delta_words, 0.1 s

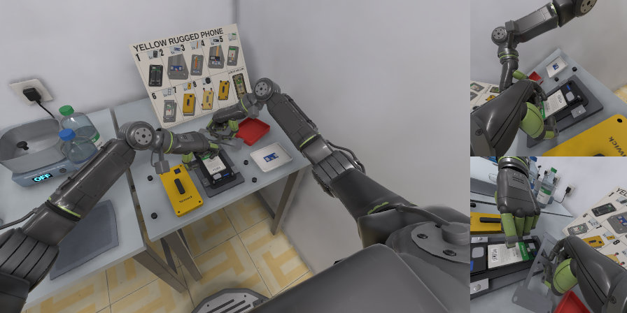R -50 493 507, -20 96 -18, -96 -15 24, 1, tips 18 37 106, 18 61 107, 7 45 63, -10 42 56, -22 42 51. L -93 494 402, 19 98 10, -85 21 -48, 21, tips 17 -22 107, 17 -72 108, 7 -44 74, -10 -40 66, -21 -39 59. Base. Head -23 49. Camera 537, 0 76 65, 100 0 0

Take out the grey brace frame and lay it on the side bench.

R left 1 away 5 cw 3 close 1t500503498i501496498m500500500r500500500l501499501 L right 0 open 1t500500500m500500500r500500500l500500499 B500500500
